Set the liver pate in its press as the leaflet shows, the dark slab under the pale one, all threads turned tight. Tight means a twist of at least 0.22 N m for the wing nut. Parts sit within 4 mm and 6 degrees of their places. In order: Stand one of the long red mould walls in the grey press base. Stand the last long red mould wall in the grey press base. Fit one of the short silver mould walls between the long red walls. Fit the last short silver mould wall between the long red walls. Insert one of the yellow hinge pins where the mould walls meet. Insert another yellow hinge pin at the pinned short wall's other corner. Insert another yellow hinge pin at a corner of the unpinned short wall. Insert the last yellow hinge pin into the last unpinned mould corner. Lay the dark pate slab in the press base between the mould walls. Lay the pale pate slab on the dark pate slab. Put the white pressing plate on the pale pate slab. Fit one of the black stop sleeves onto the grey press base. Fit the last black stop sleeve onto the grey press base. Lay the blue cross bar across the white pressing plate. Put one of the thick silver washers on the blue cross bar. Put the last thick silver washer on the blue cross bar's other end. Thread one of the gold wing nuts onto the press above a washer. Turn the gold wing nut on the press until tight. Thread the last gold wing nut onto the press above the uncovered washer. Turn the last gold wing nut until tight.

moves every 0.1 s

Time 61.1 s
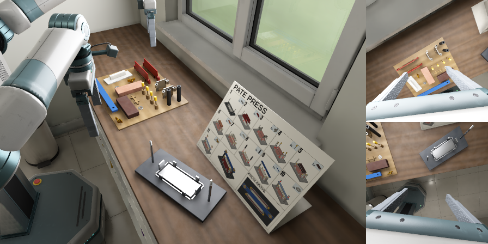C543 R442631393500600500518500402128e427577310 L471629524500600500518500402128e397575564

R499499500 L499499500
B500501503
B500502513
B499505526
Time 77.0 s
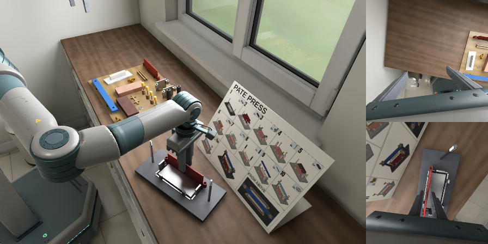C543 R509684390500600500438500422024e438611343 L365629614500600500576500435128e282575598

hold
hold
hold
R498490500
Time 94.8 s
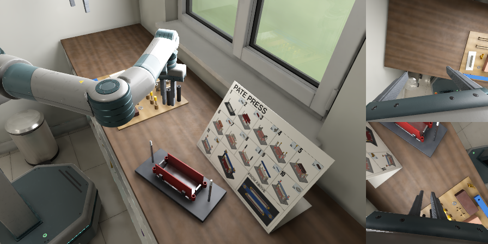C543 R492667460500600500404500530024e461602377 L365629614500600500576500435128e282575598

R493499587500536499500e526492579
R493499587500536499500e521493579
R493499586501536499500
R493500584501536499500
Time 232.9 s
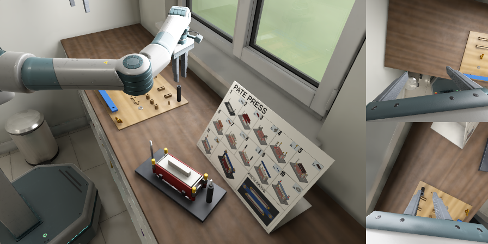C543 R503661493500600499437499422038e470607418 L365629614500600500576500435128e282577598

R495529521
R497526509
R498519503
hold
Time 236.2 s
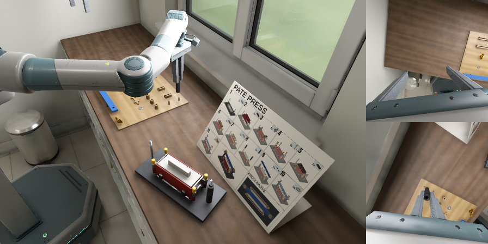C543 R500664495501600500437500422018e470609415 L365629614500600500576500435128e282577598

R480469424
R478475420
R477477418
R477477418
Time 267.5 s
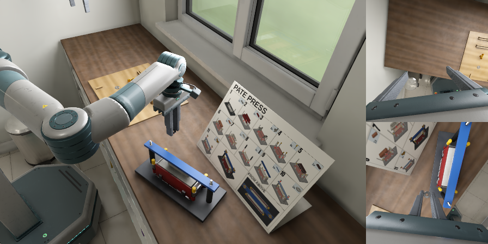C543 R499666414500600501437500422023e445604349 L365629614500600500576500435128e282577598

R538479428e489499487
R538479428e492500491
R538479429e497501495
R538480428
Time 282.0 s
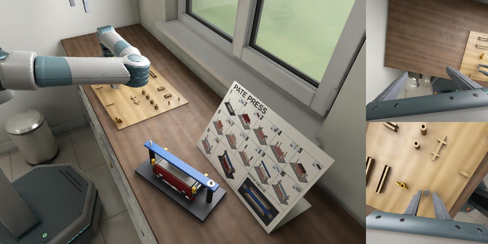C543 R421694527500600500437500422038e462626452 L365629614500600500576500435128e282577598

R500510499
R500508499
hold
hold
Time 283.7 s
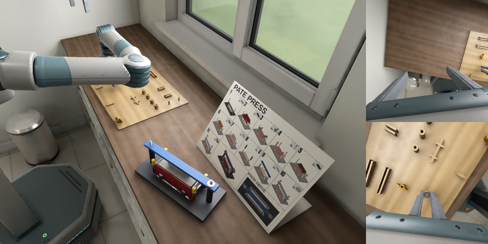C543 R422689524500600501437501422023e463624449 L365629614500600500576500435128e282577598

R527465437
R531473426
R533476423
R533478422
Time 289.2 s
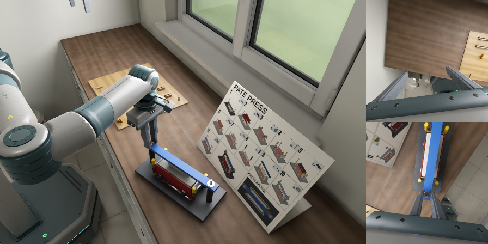C543 R479671404500600500437500422023e429601334 L365629614500600500576500435128e283577598

hold
hold
hold
hold
R499500500500500500515
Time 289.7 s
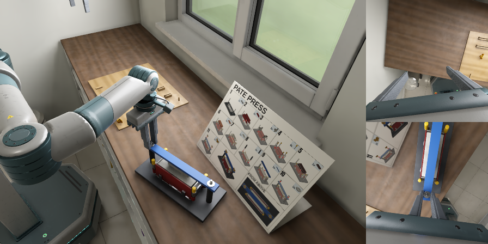C543 R479671404500600501437501422023e429601334 L365629614500600500576500435128e283577598

hold
hold
hold
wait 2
R499490500
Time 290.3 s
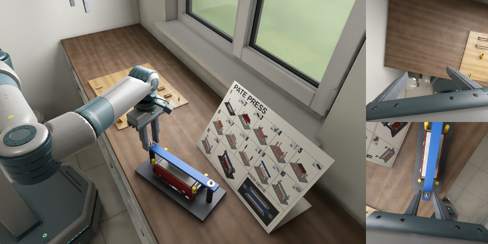C543 R479672404500600501437500422038e429601334 L365629614500600500576500435128e283577598

R498481501
R494466506
R488457515500500500496
R477468531
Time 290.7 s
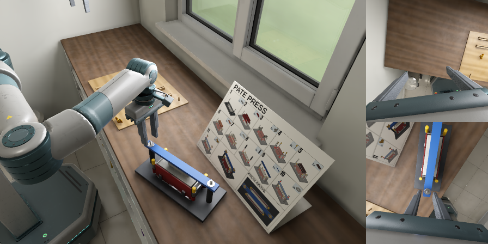C543 R478666405500600501437501422038e430601335 L365629614500600500576500435128e283577598

R466488547500499500500e524506519
R458507558
R454517563
R452520564500499500500
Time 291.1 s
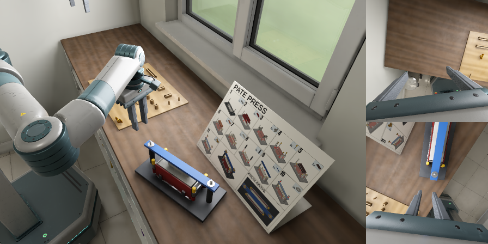C543 R468662419500600500437501422034e437602341 L365629614500600500576500435128e283577598

R452522564500499500500
R451522565500498500500
R452522564
R453522564
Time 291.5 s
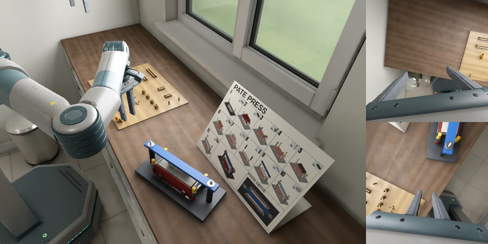C543 R454669438501600500438500421034e450605356 L365629614500600500576500435128e283577598

R454522562
R460526554501499501500e535515565
R466531544e526517557
R478533529e516515539
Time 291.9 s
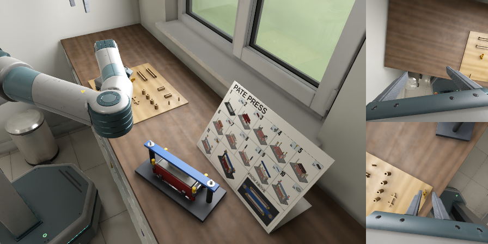C543 R439678458500600499439500421034e461610377 L365629614500600500576500435128e283577598

R486533516
R493527506
R497520501
hold
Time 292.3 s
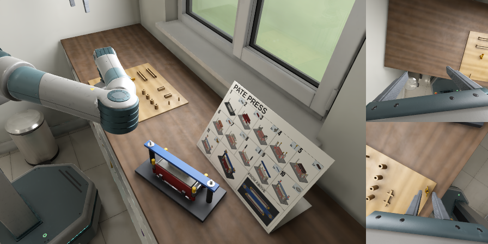C543 R436687462500600500439500420034e463614382 L365629614500600500576500435128e282577598

R499505500
hold
hold
hold
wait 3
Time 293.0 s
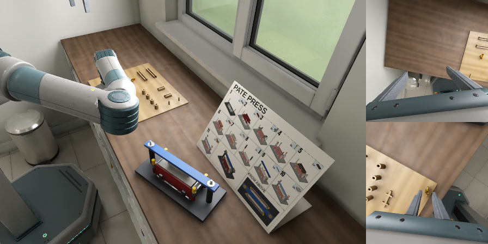C543 R436688462500600500439500420034e463615382 L365629614500600500576500435128e282577598

R499506499
R499512499
R499519499
R499520499
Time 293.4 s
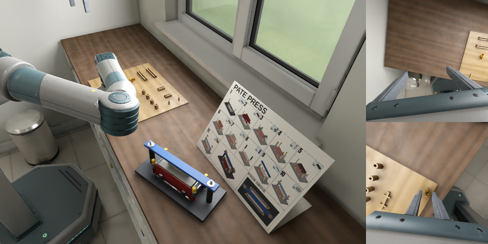C543 R436692462500600500439500420034e463616382 L365629614500600500576500435128e283577598

R499518499
R499513500
hold
hold
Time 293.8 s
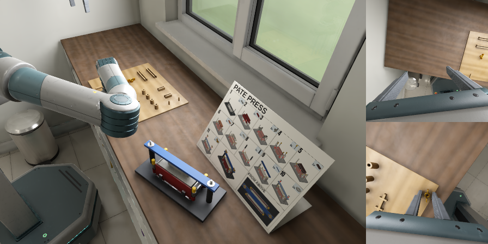C543 R436697462500600500439500420034e463618382 L365629614500600500576500435128e283577598

hold
hold
R499499499500500500466
hold
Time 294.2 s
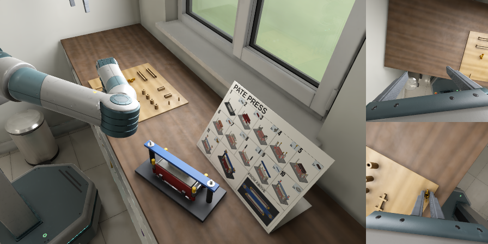C543 R436697462500600500439500420017e463618382 L365629614500600500576500435128e283577598

hold
hold
R499499500
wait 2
R499492500
R500482499
R508468493
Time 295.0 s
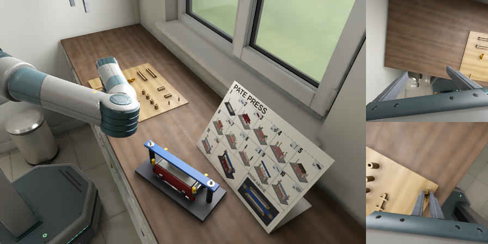C543 R436695462500600500439500420017e463617382 L365629614500600500576500435128e283577598

R519458485500499499500
R535459474500498500500
R549465464499497500500
R558473457499497500500
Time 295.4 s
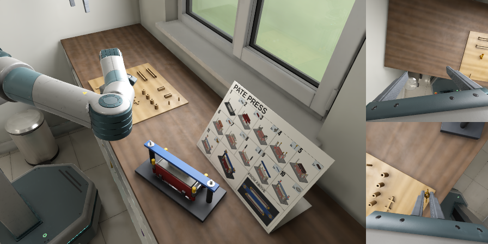C543 R445683456500600500441500419017e459611372 L365629614500600500576500435128e282577598

R562477454500496500500
R563479453500496499500
R563479452500496499500
R562479451500496499500
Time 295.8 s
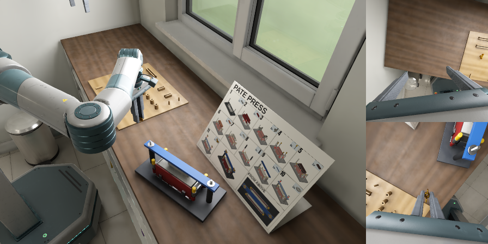C543 R464677443499600500444500417017e451607358 L365629614500600500576500435128e283577598

R561478449500496499500
R559478446500496499500
R557478444499496499500
R554478442499496499500
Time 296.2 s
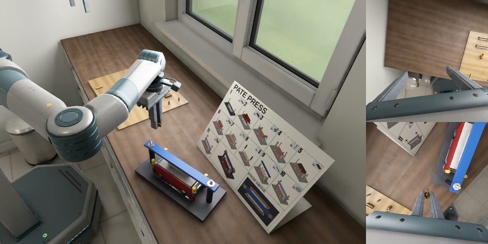C543 R484671427499600501448500415017e446604350 L365629614500600500576500435128e283577598

R551478440499496499500
R548479438499496499500e491499489
R546479436499496499500e493501491
R544479434500496499500
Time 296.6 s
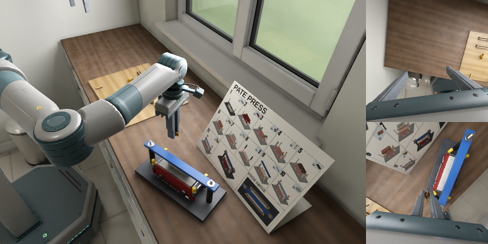C543 R500664409500600500451500413017e442603346 L365629614500600500576500435128e283577598

R542479432500496499500
R540479431499496499500
R539479431499496499500
R537479432499496499500
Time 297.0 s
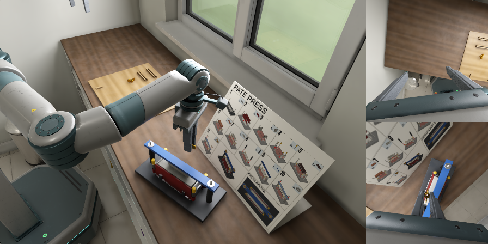C543 R514658388500600501455501411017e441602345 L365629614500600500576500435128e283577598

R536481434499496499500
R532490440
R527501449498497499500
R518514465
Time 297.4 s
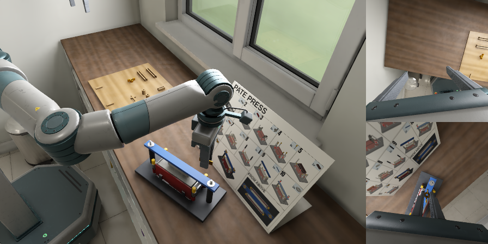C543 R525654369500600501458501409017e443602348 L365629614500600500576500435128e282577598

R510522480
R504522491
R501517497
R500510499
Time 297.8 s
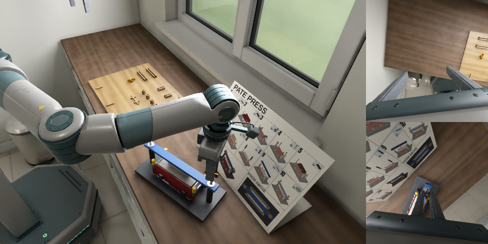C543 R528661364500600500460500409017e444603348 L365629614500600500576500435128e282577598

hold
R499501500
hold
hold
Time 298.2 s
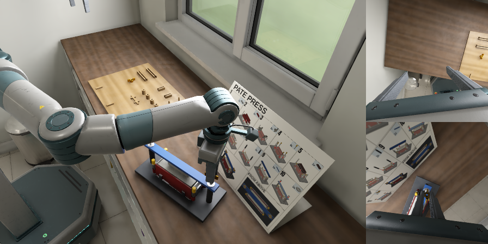C543 R528663364500600499460500409017e444603348 L365629614500600500576500435128e282577598

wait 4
R499499500
R499501500
R500503501
R500505501
R500505501
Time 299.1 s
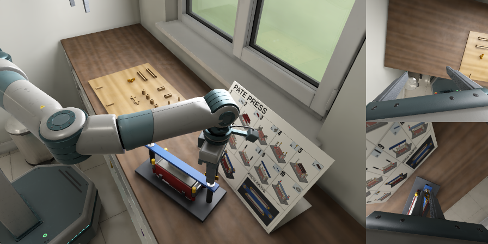C543 R528664364500600499460500409017e444603349 L365629614500600500576500435128e282577598

R499506501
R499506500
R499506500
R499506500
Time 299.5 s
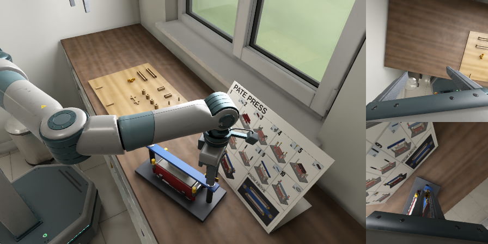C543 R528666364500600499460500409017e444603349 L365629614500600500576500435128e282577598

R499507500
R499507500
R499507500
R499505500
